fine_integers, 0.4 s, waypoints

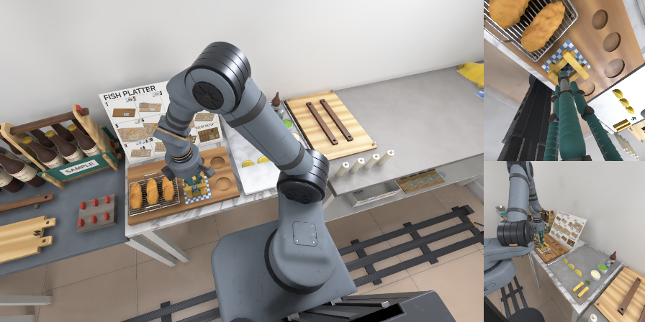R 400 217 92, 0 -1 -100, 100 0 0, 25. Base. Camera 8 150 802, 53 -15 -84, -27 -96 0
40004,21695,9206,22141,22168,-65,2469,0,0,0

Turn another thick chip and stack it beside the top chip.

39979,22048,8402,22162,22211,36,2082,1,1,0
